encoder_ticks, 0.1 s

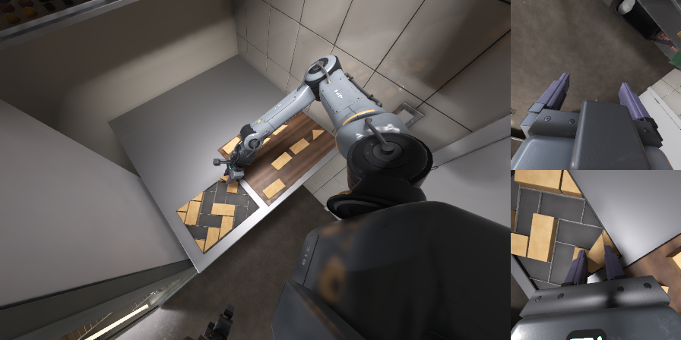R joints 62 64 -104 110 -28 -21 -103, 425 -251 77, 33 29 -90, 68 -74 0, 33. L joints -46 1 -4 130 17 -83 -13, 170 250 37, 0 0 -100, 0 -100 0, 94. Torso joints 612. Base. Head -64 67. Camera 185 -52 841, 17 -35 -92, -90 -43 0
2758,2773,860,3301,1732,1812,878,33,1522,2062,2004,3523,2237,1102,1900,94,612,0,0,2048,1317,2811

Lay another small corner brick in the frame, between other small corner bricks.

2795,2664,859,3188,1679,1920,772,26,1522,2061,2005,3522,2237,1102,1899,94,613,0,0,2048,1318,2811
